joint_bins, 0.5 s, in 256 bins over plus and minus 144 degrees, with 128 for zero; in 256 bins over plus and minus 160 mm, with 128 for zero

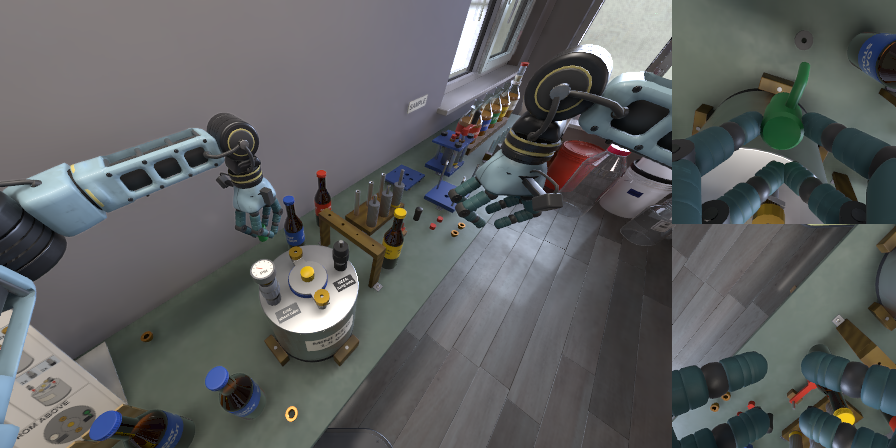R joints 118 61 -99 107 -72 101 139, 436 -260 1071, 0 0 -100, 2 100 0, 16, tips 18 -16 109, 19 17 109, -19 16 109, -19 -16 109. L joints 94 38 -90 87 -84 92 21, 519 164 967, -4 -5 -100, 89 -46 -1, 20, tips 19 17 130, 19 -19 131, -19 -5 131, -19 6 131. Torso joints 668. Base. Head 0 45. Camera 135 0 1371, 70 0 -71, 0 -100 0

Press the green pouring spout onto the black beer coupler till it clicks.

128 128 128 128 128 128 128 39 128 128 128 128 128 128 128 128 128 128 128 128 131 123 129 127 130 132 96 12 128 128 128 128 128 128 128 128 128 128 128 128 128 128 128 128 128 128
